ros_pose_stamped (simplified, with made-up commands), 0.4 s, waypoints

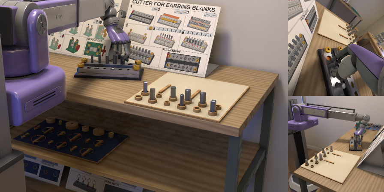R 748 58 65, 5 4 -100, -43 -90 -6, 24, tips 15 28 122, 24 67 123, 6 67 123, -9 31 76, -18 31 68. Base. Camera -864 -854 626, 83 42 -37, 45 -89 1
pose: {position: {x: 0.7483, y: 0.0576, z: 0.0653}, orientation: {x: -0.975, y: 0.220, z: -0.018, w: 0.026}}
gripper: {position: 0.0241}
thumb: {thumb_x: 0.0149, thumb_y: 0.0278, thumb_z: 0.1217}
index: {index_x: 0.0237, index_y: 0.0667, index_z: 0.1227}
middle: {middle_x: 0.0064, middle_y: 0.0671, middle_z: 0.1227}
ring: {ring_x: -0.0087, ring_y: 0.0305, ring_z: 0.0762}
little: {little_x: -0.0177, little_y: 0.0314, little_z: 0.0678}
base: {forward: 0.0000, left: 0.0000, turn_left: 0.000}

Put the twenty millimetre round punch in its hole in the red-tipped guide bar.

pose: {position: {x: 0.7484, y: 0.0574, z: 0.0681}, orientation: {x: -0.975, y: 0.220, z: -0.018, w: 0.026}}
gripper: {position: 0.0291}
thumb: {thumb_x: 0.0149, thumb_y: 0.0257, thumb_z: 0.1217}
index: {index_x: 0.0237, index_y: 0.0700, index_z: 0.1228}
middle: {middle_x: 0.0064, middle_y: 0.0702, middle_z: 0.1227}
ring: {ring_x: -0.0087, ring_y: 0.0315, ring_z: 0.0782}
little: {little_x: -0.0178, little_y: 0.0326, little_z: 0.0709}
